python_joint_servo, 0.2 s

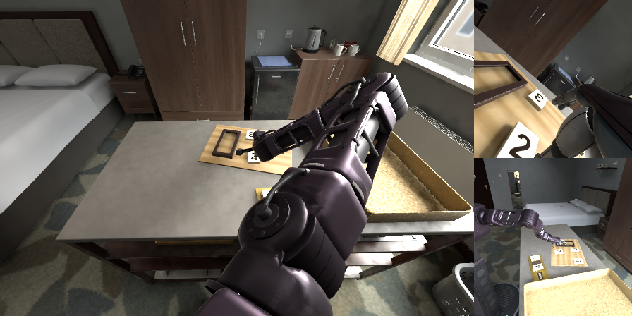R joints 49 110 -94 119 7 -60 125, 274 -581 898, 15 -31 -94, 40 -84 35, 81, tips 13 -10 103, 20 88 105, 5 90 105, -8 34 56, -18 33 50. Torso joints 657. Base. Head -61 46. Camera 88 -75 1380, 33 -61 -72, -88 -48 0
arm.servo_j([0.863, 1.912, -1.647, 2.081, 0.121, -1.050, 2.187])
arm.gripper.move(0.081)
arm.move_thumb(0.013, -0.010, 0.103)
arm.move_index(0.020, 0.088, 0.105)
arm.move_middle(0.005, 0.090, 0.105)
arm.move_ring(-0.008, 0.034, 0.056)
arm.move_little(-0.018, 0.033, 0.050)
torso.move(0.657)
base.move(0.000, 0.000, 0.000)
head.move(-1.073, 0.797)

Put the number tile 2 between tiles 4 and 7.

arm.servo_j([0.845, 1.912, -1.596, 2.034, 0.270, -0.955, 2.084])
arm.move_thumb(0.013, -0.011, 0.104)
arm.move_index(0.020, 0.090, 0.104)
base.move(0.000, 0.000, 0.001)
